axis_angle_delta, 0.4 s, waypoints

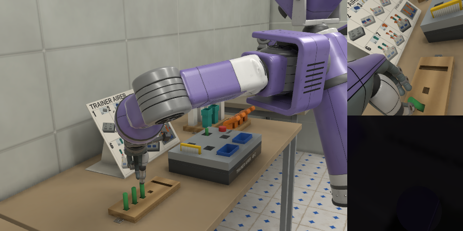R 528 -309 242, 0 0 -100, -26 97 0, 62, tips 15 8 125, 24 85 126, 6 85 126, -10 40 66. L 426 360 88, 0 -1 -100, -90 43 0, 21, tips 14 -29 124, 24 -65 125, 6 -65 126, -10 -41 66. Base. Camera -437 885 563, 77 -58 -27, -62 -79 -4

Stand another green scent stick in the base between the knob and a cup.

right position: 0.1 0.0 -0.1; gripper: 6.3; thumb: 0.0 0.0 0.0; index: 0.0 0.0 0.0; middle: 0.0 0.0 0.0; ring: 0.0 0.0 -0.1
left position: -0.1 0.2 -2.4; rotation: 0.71 -0.12 0.70 0.7; gripper: 2.1; thumb: 0.0 0.0 0.0; index: 0.0 0.0 0.0; middle: 0.0 -0.1 0.0; ring: 0.0 0.0 -0.1
base: 0.0 0.0 0.0
